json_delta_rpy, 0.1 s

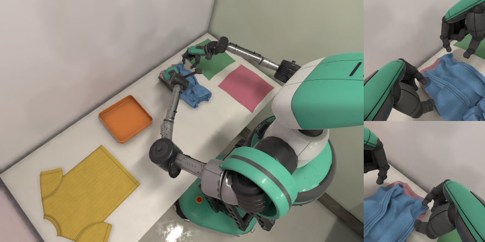R 613 -211 110, 10 24 -97, 96 23 15, 19, tips 15 23 124, 15 71 125, 6 43 71, -10 41 64, -22 40 58. L 585 -85 106, 7 -28 -96, -94 30 -15, 19, tips 15 -23 124, 15 -71 125, 6 -44 74, -10 -40 66, -21 -39 60. Base. Camera 133 458 992, 26 -39 -88, -71 -69 10

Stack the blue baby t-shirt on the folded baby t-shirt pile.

{"right": {"position": {"x": -9.3, "y": -1.8, "z": 0.5}, "rotation": {"roll": -0.1, "pitch": 0.4, "yaw": 0.0}}, "left": {"position": {"x": -8.2, "y": 1.1, "z": 0.5}, "rotation": {"roll": 0.2, "pitch": 0.6, "yaw": -0.3}}}
